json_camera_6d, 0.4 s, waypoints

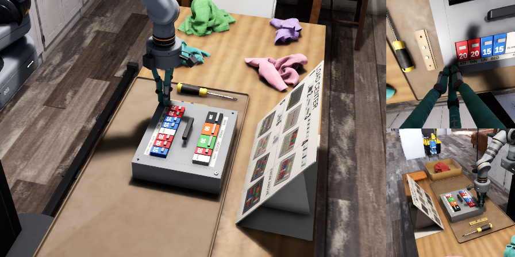R -86 -91 1517, -3 76 65, 33 62 -71, 10. Base. Camera 1837, 3 -76 -65
{"arm": {"position": [-0.086, -0.091, 1.517], "rotation": [0.945, -0.193, 0.265, 0.326, 0.619, -0.715], "gripper": 0.010}, "base": [0.000, 0.000, 0.000]}

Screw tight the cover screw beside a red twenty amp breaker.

{"arm": {"position": [-0.087, -0.092, 1.516], "rotation": [0.976, -0.121, 0.181, 0.216, 0.636, -0.741], "gripper": 0.008}, "base": [0.000, 0.000, 0.000]}
